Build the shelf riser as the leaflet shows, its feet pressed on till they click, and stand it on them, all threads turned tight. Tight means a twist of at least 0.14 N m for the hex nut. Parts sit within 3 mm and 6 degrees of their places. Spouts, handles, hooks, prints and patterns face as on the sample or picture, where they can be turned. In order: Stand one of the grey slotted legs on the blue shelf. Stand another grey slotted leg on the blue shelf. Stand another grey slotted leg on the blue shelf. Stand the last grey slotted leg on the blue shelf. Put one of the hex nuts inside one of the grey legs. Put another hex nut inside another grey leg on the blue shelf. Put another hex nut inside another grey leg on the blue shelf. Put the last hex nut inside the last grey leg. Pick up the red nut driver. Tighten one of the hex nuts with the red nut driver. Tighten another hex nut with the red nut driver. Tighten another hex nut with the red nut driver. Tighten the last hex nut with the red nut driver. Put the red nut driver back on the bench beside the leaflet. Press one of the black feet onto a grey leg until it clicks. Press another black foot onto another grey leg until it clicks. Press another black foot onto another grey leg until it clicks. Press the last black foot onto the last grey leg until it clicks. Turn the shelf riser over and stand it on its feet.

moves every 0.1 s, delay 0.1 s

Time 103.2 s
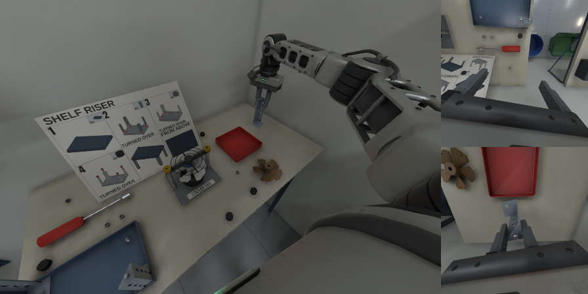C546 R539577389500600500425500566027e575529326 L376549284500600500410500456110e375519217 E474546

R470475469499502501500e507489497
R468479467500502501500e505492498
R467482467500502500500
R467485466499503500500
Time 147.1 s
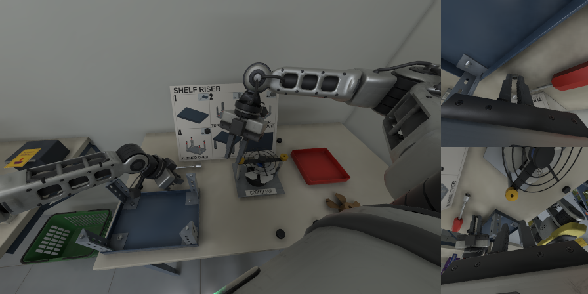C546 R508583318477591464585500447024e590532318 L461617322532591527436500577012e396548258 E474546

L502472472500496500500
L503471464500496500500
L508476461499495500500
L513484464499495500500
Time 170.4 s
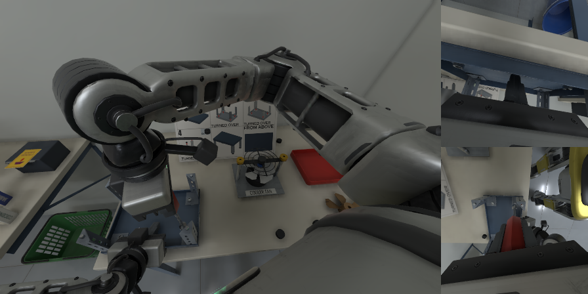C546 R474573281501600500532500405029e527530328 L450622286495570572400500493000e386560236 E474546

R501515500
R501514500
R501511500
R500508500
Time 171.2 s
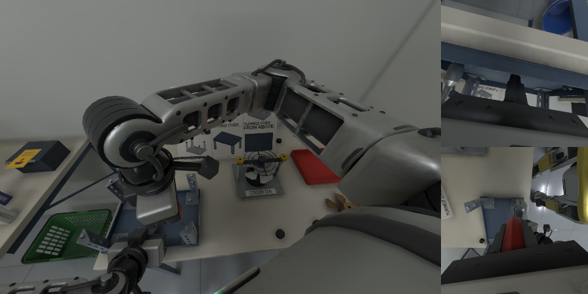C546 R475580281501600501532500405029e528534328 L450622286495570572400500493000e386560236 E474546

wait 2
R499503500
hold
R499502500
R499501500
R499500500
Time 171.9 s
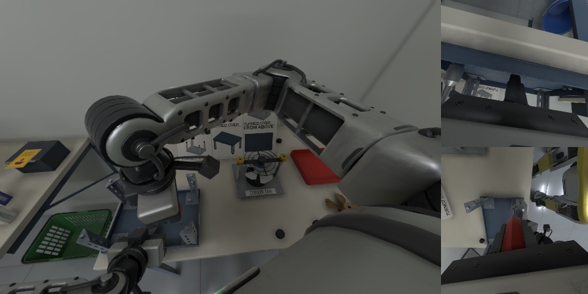C546 R475580281500600500532500405029e528534328 L450622286495570572400500493000e386560236 E474546

R499500500500503500500
R500500500500522500500
R500500500500543500500
R500500500500552500500
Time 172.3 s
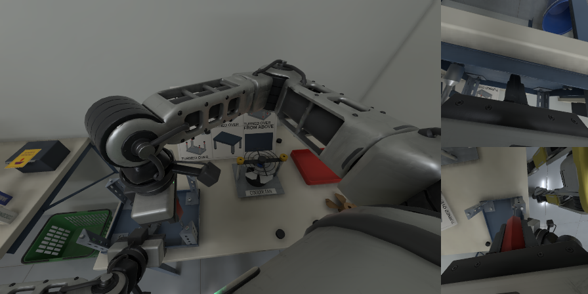C546 R475580281500600500489500401029e528534328 L450622286495570572400500493000e386560236 E474546

R500500500500554500500
R500500500500554500500
R500500500500554500500
R500500500500554500500
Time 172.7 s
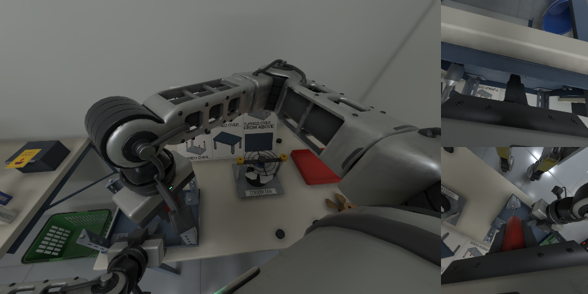C546 R475580281500600500419500441029e528534328 L450622286495570572400500493000e386560236 E474546

R500500500500554500500
R500501501499553500500
R500501501499551500500
R499501500500542500500
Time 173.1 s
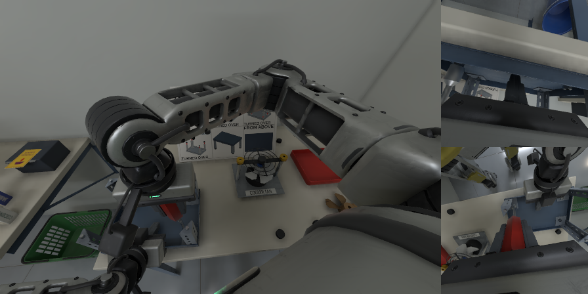C546 R475580281500600500401500515029e529534328 L450622286495570572400500493000e386560236 E474546

R499502500500532500500
R499502500500527500500
R500503500500526500500
R500503500500526500500
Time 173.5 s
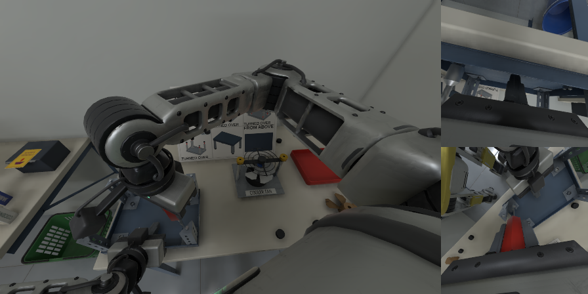C546 R475580281500600500416500554029e528534328 L450622286495570572400500493000e386560236 E474546

R500504501499524500500
R500504501499515500500
hold
R500504500500501500500
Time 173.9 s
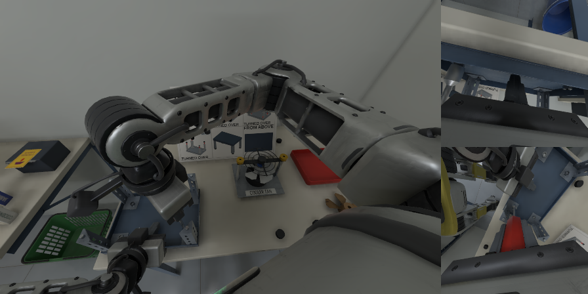C546 R475580281500600500427500569029e528534328 L450622286495570572400500493000e386560236 E474546

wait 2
R500502500
R500500500
hold
R499500501500503500500
R499500501500522500500
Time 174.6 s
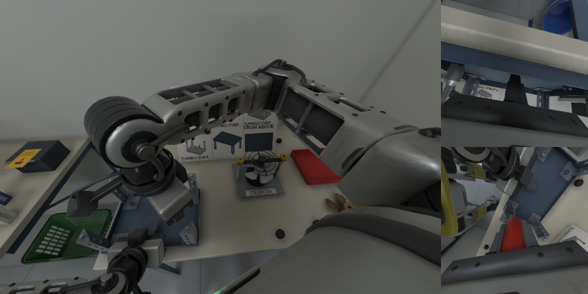C546 R475580281500600500428500569029e528534328 L450622286495570572400500493000e386560236 E474546

R500500500500543500500
R500500500500552500500
R500500501500553500500e502497501
R500500501500554500500
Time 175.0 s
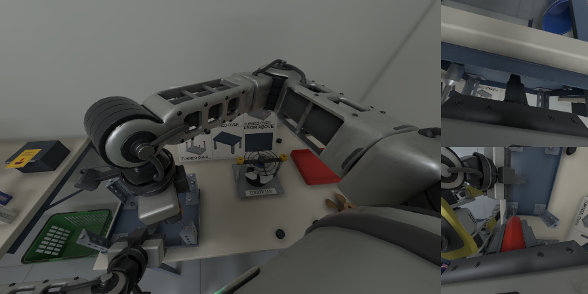C546 R475580281500600500483500599029e528533328 L450622286495570572400500493000e386560236 E474546

R500501500500554500500
R499501500500554500500
R499501500500554500500
R500501500500554500500
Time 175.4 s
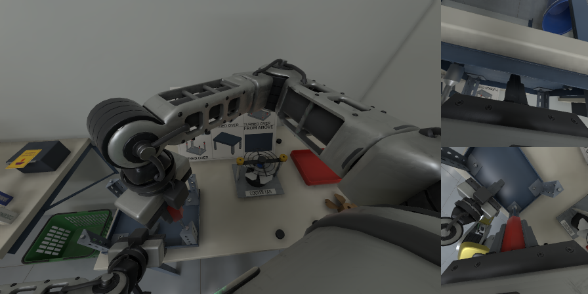C546 R474580281500600500561500579029e528534328 L450622286495570572400500493000e386560236 E474546

R500501500500552500500
R500501501500542500500
R500501501500531500500
R500501500500527500500e501497501
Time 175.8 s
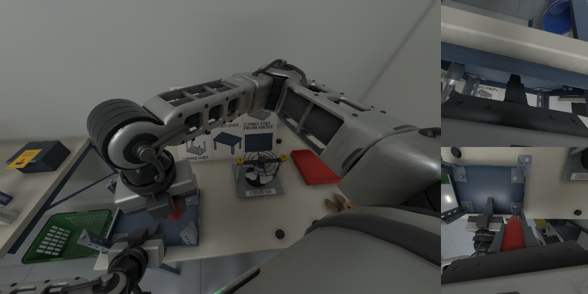C546 R475581281500600500599500516029e529534328 L450622286495570572400500493000e386560236 E474546

R500501500500526500500
R500501500500526500500
R500501500500524500500
R500501500500515500500
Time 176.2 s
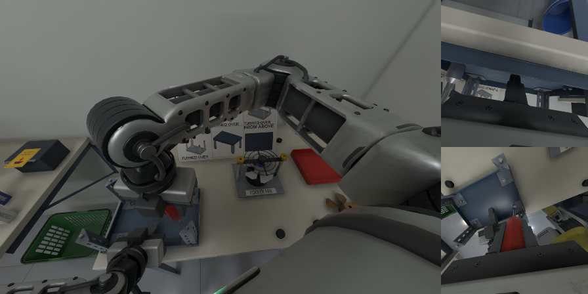C546 R475580281500600500597500477029e529532328 L450621286495570572400500493000e386559236 E474546

hold
hold
hold
R499501501
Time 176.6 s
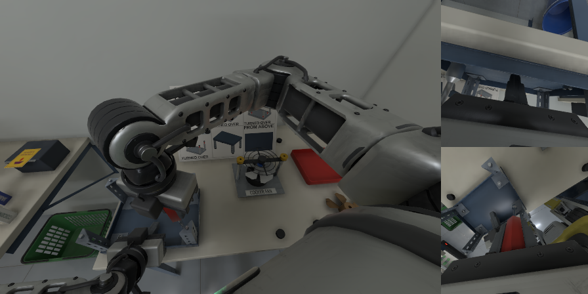C546 R475580281500600500596500473029e529532328 L450621286495570572400500493000e386559236 E474546

R499503500
R500503500
R500502500
R500502500500500500517
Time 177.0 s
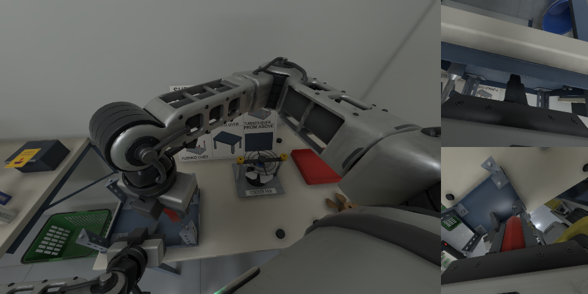C546 R475582281500600500596500473029e529533328 L450621286495570572400500493000e386559236 E474546

hold
hold
hold
R500500501500497500500
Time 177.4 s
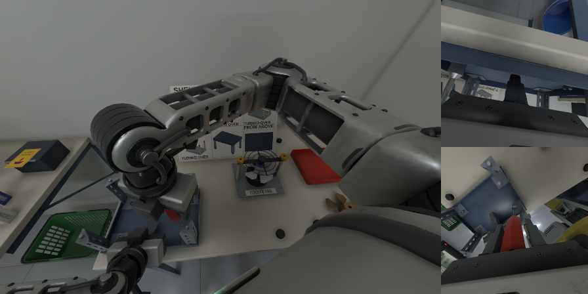C546 R475582281500600500596500473046e529533328 L450621286495570572400500493000e386559236 E474546

R500500501500485500500
R499500500500470500500
R499501500500459500500
R500501500500452500500
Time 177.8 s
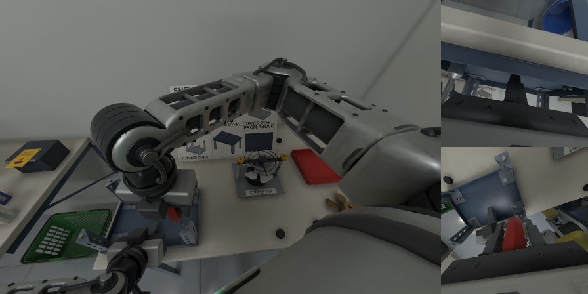C546 R475582281500600500599500513046e529533328 L450621286495570572400500493000e386559236 E474546

R500500500500449500500
R500500500500448500500
R500500501500449500500
R500500501500449500500
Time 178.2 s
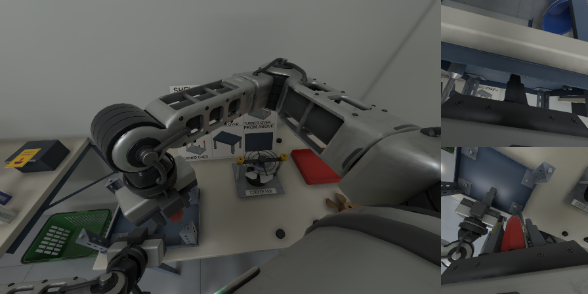C546 R475582281500600500553500585046e529533328 L450621286495570572400500493000e386559236 E474546

R500500500500448500500
R499500500500448500500
R499500500500449500500
R500500500500449500500
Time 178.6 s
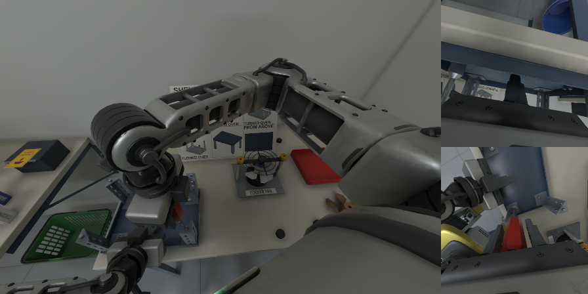C546 R474582281500600500487500599046e529533328 L450621286495570572400500493000e386559236 E474546

R500500500500449500500
R500500501500449500500
R500501501500448500500
R500501500500448500500
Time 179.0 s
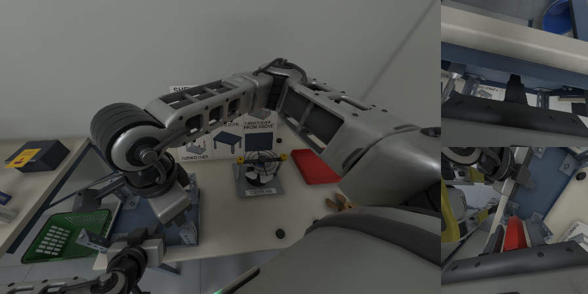C546 R475582281500600500415500552046e529533328 L450621286495570572400500493000e386559236 E474546

R500500500500449500500
R500500500500449500500
R500500500500449500500
R500500500500448500500
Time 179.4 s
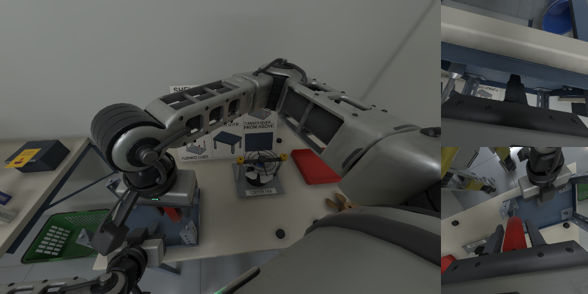C546 R475582281500600500403500477046e529533328 L450621286495570572400500493000e386559236 E474546

R499500501500448500500
R499500501500449500500
R500500500500449500500
R500500500500448500500
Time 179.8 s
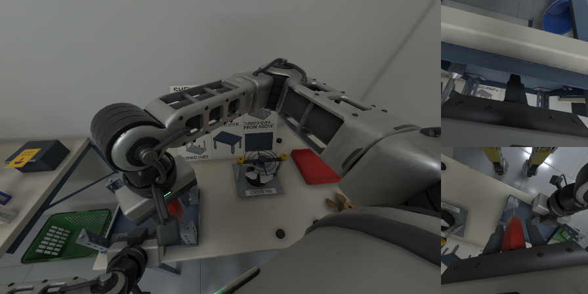C546 R475582281500600500440500420046e529533328 L450621286495570572400500493000e386559236 E474546

R500500500500448500500
R500501500500450500500
R500501500500458500500
R500500501500468500500
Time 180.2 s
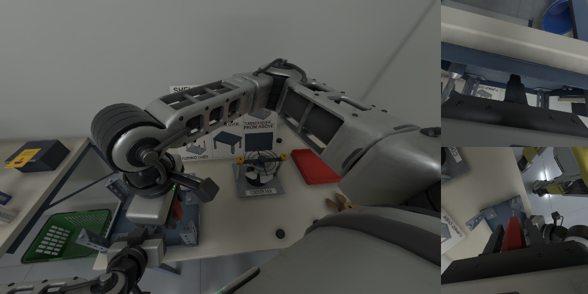C546 R475582281500600500509500400046e529533328 L450621286495570572400500493000e386559236 E474546

R499500501500482500500
R499500500500494500500
R500500500
hold
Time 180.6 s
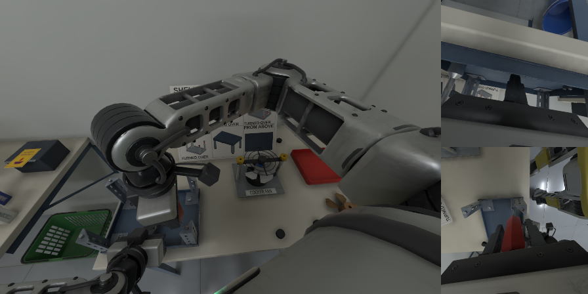C546 R475582281500600500525500403046e529533328 L450621286495570572400500493000e386559236 E474546

R500500501500500500460
R500500500500500500460
R500500500500500500462
hold
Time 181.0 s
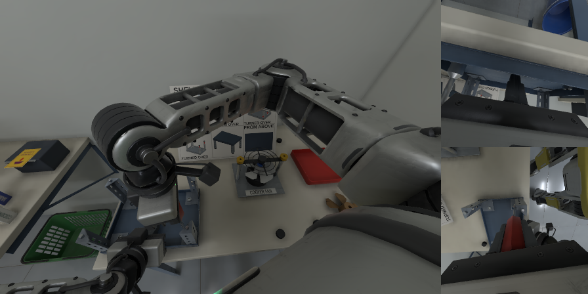C546 R475582281500600500525500403029e529533328 L450621286495570572400500493000e386559236 E474546

R499500500500509500500
R499500500500524500500e498496499
R499500500500538500500
R500500500500547500500
